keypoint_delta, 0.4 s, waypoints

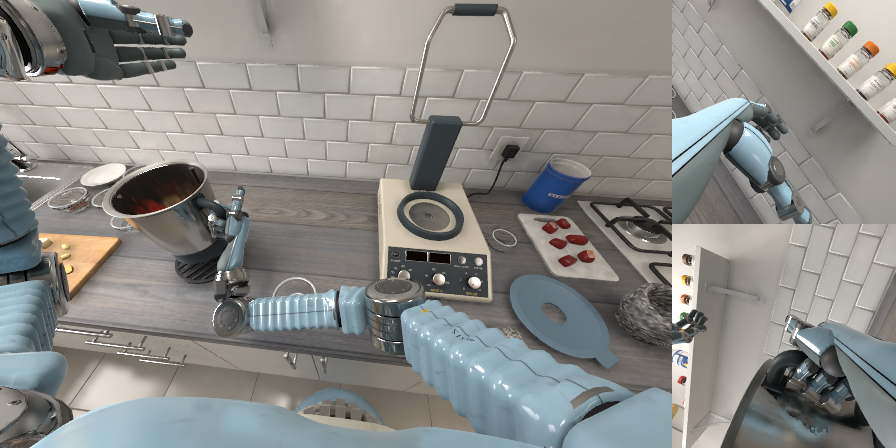R -281 322 349, -86 -45 26, 33 -9 94, 0, tips 56 138 64, 24 68 58, 5 65 54, -13 61 47, -31 72 58. L -232 53 425, 84 14 52, 54 -14 -83, 108, tips 16 -23 126, 25 -155 127, 7 -155 127, -11 -156 122, -28 -156 103. Camera 549, 0 74 67, 100 0 0

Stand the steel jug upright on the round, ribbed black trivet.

R499513499503496501503496501t500500500i500501498m500501499r500501499l500500500 L501499499500501500500500500
